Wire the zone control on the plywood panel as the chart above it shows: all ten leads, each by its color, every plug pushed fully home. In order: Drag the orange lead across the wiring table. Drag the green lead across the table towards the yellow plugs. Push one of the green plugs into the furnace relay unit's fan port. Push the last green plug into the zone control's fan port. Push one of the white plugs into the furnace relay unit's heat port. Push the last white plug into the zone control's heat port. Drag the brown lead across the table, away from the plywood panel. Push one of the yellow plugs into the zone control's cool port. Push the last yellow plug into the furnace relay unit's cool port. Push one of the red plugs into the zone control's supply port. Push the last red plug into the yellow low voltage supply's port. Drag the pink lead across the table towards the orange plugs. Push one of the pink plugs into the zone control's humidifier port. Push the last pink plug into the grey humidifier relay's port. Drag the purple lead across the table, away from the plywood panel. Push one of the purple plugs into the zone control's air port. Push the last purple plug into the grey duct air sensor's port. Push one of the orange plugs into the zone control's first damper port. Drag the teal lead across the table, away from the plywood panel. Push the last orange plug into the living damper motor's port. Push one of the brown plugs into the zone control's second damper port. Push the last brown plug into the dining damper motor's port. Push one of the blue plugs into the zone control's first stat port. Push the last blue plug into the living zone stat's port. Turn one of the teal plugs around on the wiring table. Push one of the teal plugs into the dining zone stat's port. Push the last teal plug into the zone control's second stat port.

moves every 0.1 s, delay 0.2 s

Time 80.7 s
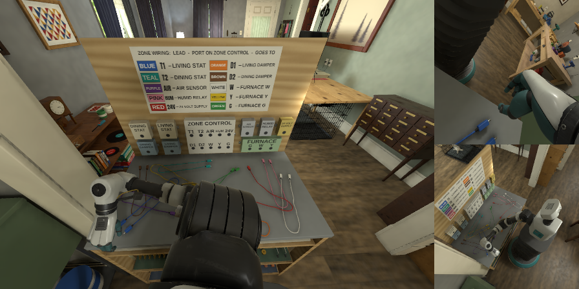C540 R408659297489599502505503400017t515524624i515569625m506544575r490540566l479539560e483624317 E417539

R543505536502495492500
R546505538502494491500
R547505538503494490500
R547504537503495490500
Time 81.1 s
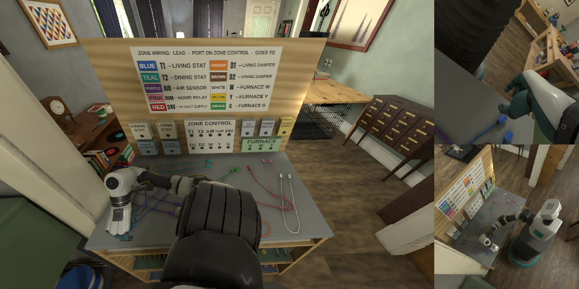C540 R420661308496600504510504401017t515524624i515569625m506544575r490540566l479539560e491619324 E417539

R547503537503495490500
R547502538503495490500
R547502538503494490500
R546501537503494490500
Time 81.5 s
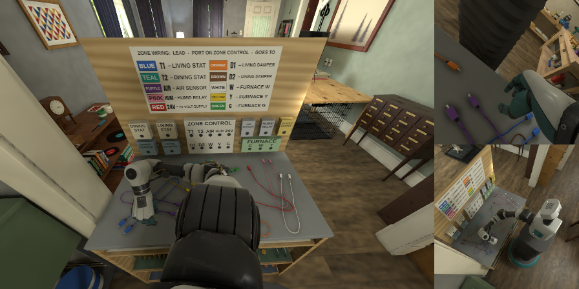C540 R439663322508599508518506402017t515524624i515569625m506544575r490540566l479539560e502611334 E417539

R547500537503494490500
R547499537503494489500
R546499536502494489500
R547500536502494489500
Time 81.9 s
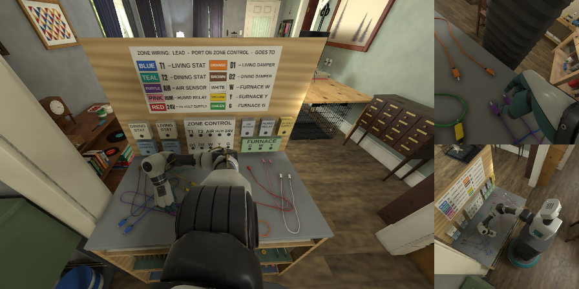C540 R457664337520597512526507404017t515524624i515569625m506544575r490540566l479539560e510599341 E417539

R547500536502494489500
R548500536503494489500
R548499535503494489500
R549498534503495490500
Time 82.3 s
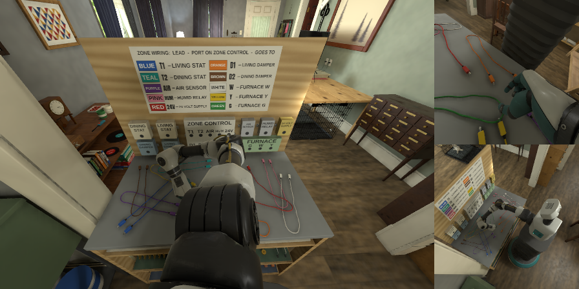C540 R475664351532593517534505406017t515524624i515569625m506544575r490540566l479539560e514588346 E417539

R549498533502495490500
R550499533502494491500
R550499532502494491500
R552499531503494492500
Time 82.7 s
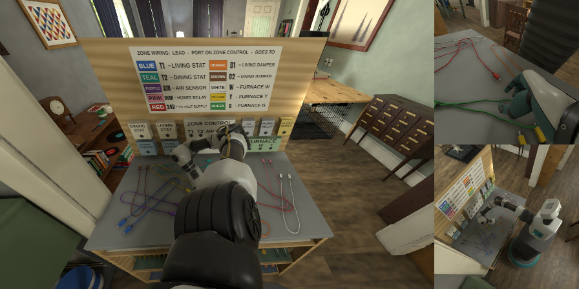C540 R494664365543588522541502409017t515524624i515569625m506544575r490540566l479539560e516579349 E417539

R552500529503495493500
R548500525503495495500
R543501520502495496500
R534500515502496497500
